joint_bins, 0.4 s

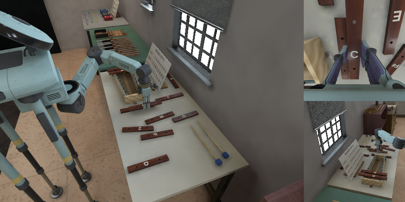R joints -52 109 85 117 71 86 -53, 647 -65 59, 0 0 -100, -19 -98 0, 31. Torso joints 540. Base. Camera 243 -872 819, 38 68 -63, 87 -50 -1

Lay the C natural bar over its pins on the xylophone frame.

94 132 104 117 115 151 163 1 129 128 128 128
